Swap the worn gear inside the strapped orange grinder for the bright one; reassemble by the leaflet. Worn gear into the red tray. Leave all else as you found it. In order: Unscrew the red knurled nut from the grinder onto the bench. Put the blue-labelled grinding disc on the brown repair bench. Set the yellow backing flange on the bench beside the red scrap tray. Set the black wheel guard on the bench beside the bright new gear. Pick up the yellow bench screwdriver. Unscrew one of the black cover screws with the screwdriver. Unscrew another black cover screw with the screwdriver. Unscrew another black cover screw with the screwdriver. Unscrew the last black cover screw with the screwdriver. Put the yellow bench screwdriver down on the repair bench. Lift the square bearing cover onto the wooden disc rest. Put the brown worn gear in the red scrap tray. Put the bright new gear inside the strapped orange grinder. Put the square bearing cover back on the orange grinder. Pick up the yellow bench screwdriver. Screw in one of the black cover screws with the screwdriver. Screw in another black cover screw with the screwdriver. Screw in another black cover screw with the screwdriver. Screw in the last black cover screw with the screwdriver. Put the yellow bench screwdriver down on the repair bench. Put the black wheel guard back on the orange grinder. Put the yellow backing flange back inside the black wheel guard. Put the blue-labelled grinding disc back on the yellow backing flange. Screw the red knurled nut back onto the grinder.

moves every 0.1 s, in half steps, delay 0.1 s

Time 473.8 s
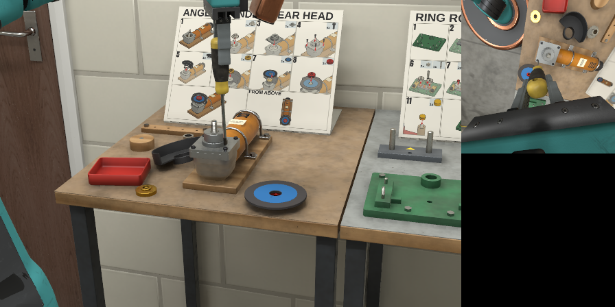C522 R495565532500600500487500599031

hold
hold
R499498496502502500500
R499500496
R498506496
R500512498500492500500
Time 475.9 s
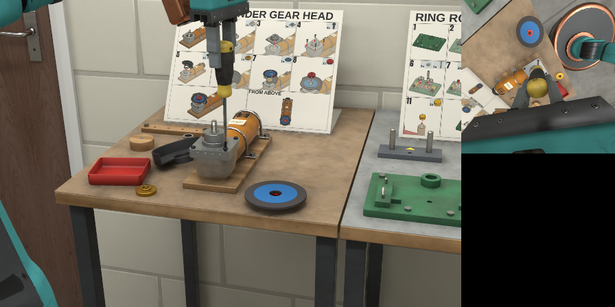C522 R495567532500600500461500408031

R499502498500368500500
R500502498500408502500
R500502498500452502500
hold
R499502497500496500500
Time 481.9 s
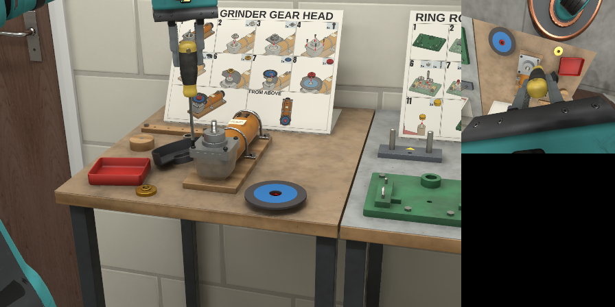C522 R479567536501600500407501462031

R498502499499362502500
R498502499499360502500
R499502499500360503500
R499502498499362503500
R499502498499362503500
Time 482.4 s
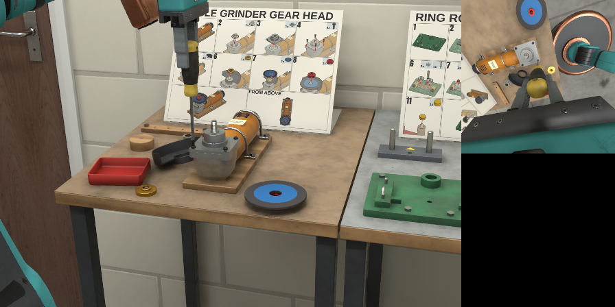C522 R479567536501600500486500401031

R500502498498362502500
R500502498500368502500
R501502498499408502500
R498502499500452500500
R498502499
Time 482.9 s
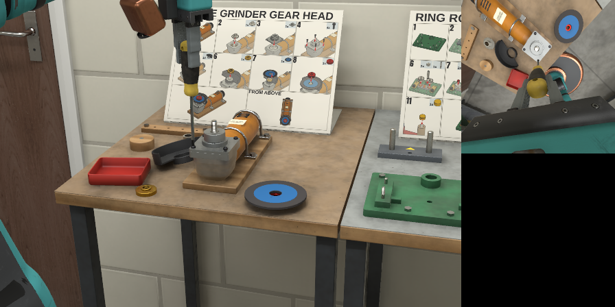C522 R479567536500600500562500421031

hold
hold
R501494498499514502500
R501488498499534502500
R500486497500572500500
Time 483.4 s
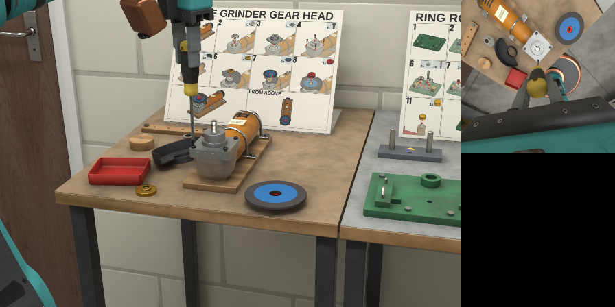C522 R479567536500600499553499415031

R499490497500606500500
R499494497502628501500
R500498500502634501500
R500498498502636500500
R500498498500636500500
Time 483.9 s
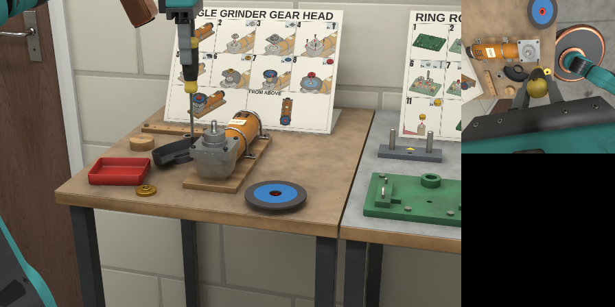C522 R479566537500600500470500405031

R499498496500638500500
R499498498500638500500
R499498498500638500500
R500496497500636500500
R501496498500636500500
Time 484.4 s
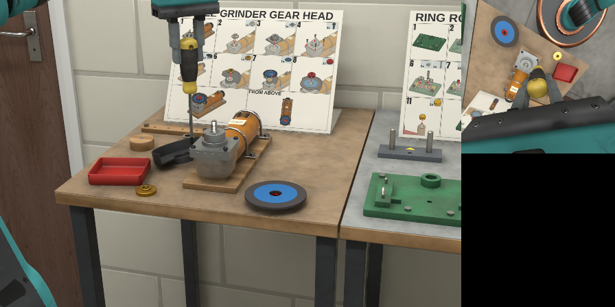C522 R479566537499600500402499478031

R500498498500636498500
R500498498500638498500
R499498496500638498500
R498498496500638500500
R500498497500636500500
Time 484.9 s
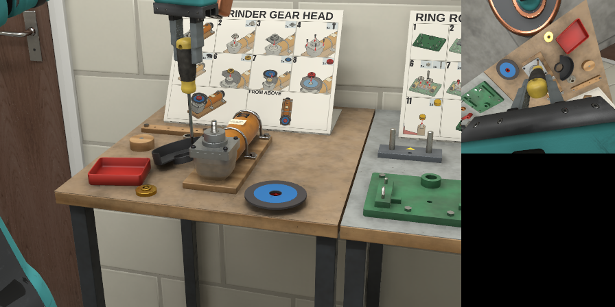C522 R479566536500600500432500573031

R500498497500636500500
R499498497500636500500
R499498497500638500500
R498496498498638500500
R500496498498638500500
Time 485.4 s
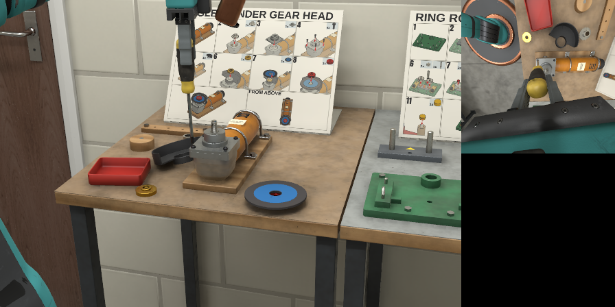C522 R479566536500600500529500596031

R499498498500630500500
R501506497500590500500
R499514496500538500500
R500512497500468500500
R500506497500414500500
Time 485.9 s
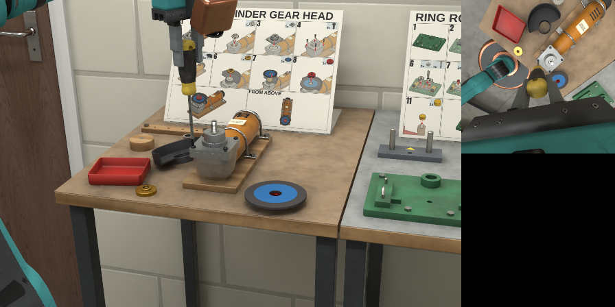C522 R479567536500600500574500568031

R500502500500378500500
R500502500500366500500
R500502500500362500500
R499502498501360502500
R500502498500360502500
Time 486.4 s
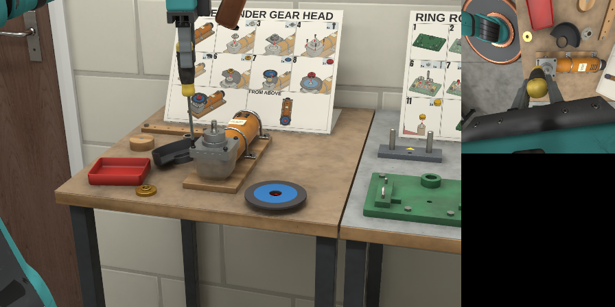C522 R479567536500600499486501599031

R500502498502360502500
R499502497502360501500
R498502499502360501500
R499502499501362501500
R500502500501362502500
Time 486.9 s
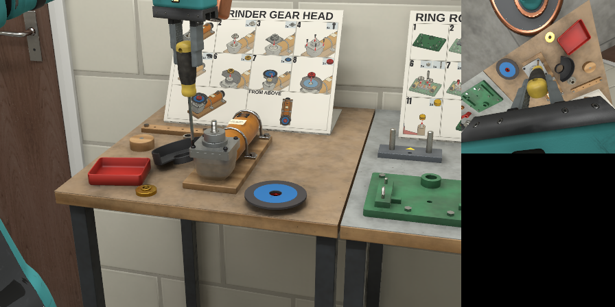C522 R479567536501600500407501537031

R500502500501360502500
R500502498500360502500
R500502498500360502500
R499502498500362502500
R498502499499360502500
